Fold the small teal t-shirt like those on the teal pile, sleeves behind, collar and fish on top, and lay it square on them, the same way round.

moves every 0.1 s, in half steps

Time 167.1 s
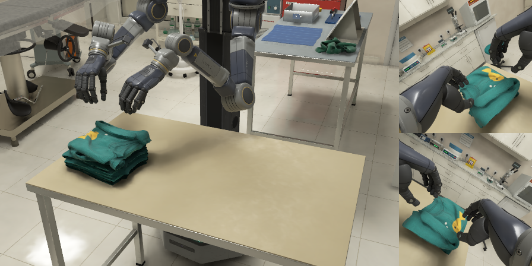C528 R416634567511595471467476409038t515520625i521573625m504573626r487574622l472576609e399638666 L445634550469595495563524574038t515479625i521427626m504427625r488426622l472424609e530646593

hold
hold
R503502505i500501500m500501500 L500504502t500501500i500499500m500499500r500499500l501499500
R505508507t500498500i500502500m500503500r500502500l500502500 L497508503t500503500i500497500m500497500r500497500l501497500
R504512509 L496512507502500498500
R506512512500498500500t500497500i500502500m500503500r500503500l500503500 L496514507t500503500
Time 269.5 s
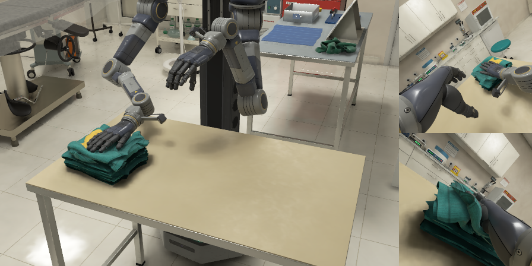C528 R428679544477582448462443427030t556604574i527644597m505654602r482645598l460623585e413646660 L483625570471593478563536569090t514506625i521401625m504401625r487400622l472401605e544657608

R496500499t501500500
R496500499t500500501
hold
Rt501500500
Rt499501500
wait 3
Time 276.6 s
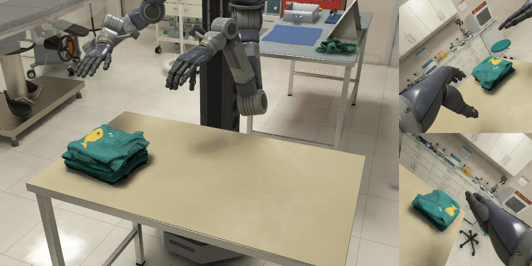C528 R414632595498592462475463411030t555604574i527644597m505654602r482645598l461623585e387634697 L482626570472593478563536569090t514506625i521401625m504401625r487400622l472401605e544657607

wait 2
Rt503498501i500498502
Rt519481512i498490511m500493507r501498502
Rt522453530i496477520m500479516r502489510l501497504
Rt500424545i495468523m499465520r504478517l504494507
Rt457409540i496477515m499464515r504473518l509487513
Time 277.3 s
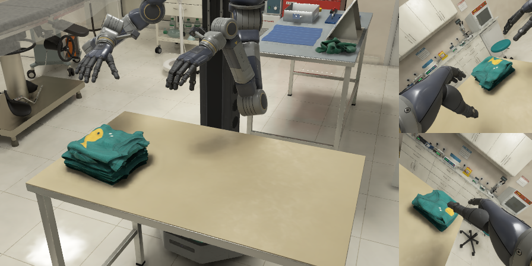C528 R414632595498592462475463411059t572548611i522618619m504626620r485629611l463619590e387634697 L482625570472593478563536569090t514506625i521401625m504401625r487400622l472401605e544657607

Rt445427523i498483509m500476509l510486512
Rt457455505m500486503r502483507l507491508
Rt481480497
Rt489492498l502496503
Rl501497502
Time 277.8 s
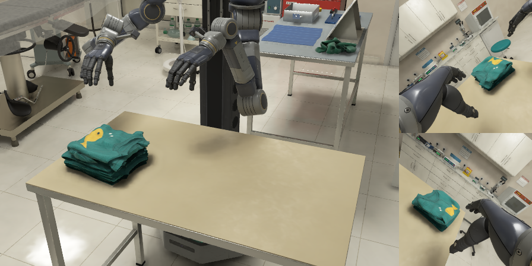C528 R414632595498592462475463411096t518488623i521606624m504606625r488608621l472604602e387634697 L482625570472593478563536569090t514506625i521401625m504401625r487400622l472401605e544657607

Rr500499501
hold
hold
hold
hold
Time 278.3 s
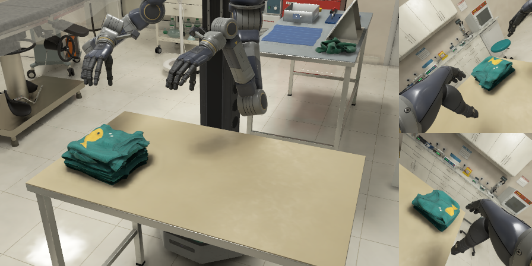C528 R414632595498592462475463411096t516488623i521606624m504606625r488607622l472602603e387634697 L482625570472593478563536569090t514506625i521401625m504401625r487400622l472401605e544657607

hold
hold
hold
hold
hold
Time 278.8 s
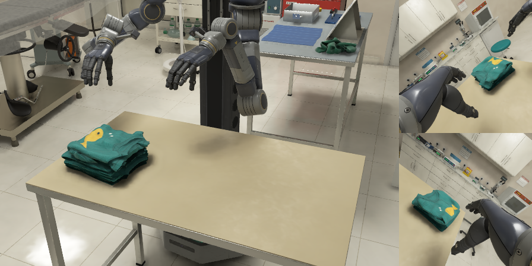C528 R414632595498592462475463411096t516488623i521606624m504606625r488607622l472602603e387634697 L482625570472593478563536569090t514506625i521401625m504401625r487400622l472401605e544657607

done
